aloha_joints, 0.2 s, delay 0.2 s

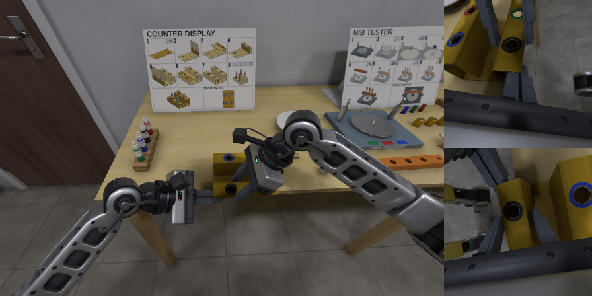R joints 42 33 -49 115 -109 86 -30, 374 -39 818, -1 50 -86, 100 5 1, 45. L joints 2 26 -26 125 -122 61 -64, 358 15 798, 29 -81 -51, -90 -5 -43, 2. Torso joints 330. Base. Head 0 45. Camera 121 0 1206, 71 0 -70, 0 -100 0
[0.033, 0.458, -0.452, 2.173, -2.132, 1.063, -1.123, 0.02, 0.725, 0.575, -0.859, 2.012, -1.901, 1.501, -0.522, 0.41, 0.330, 0.000, 0.000, 0.000, 0.001, 0.780]

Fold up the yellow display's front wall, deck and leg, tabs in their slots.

[0.142, 0.433, -0.447, 2.092, -2.020, 1.219, -0.961, 0.00, 0.743, 0.562, -0.859, 1.978, -1.884, 1.513, -0.535, 0.40, 0.330, 0.000, 0.000, 0.000, 0.002, 0.780]
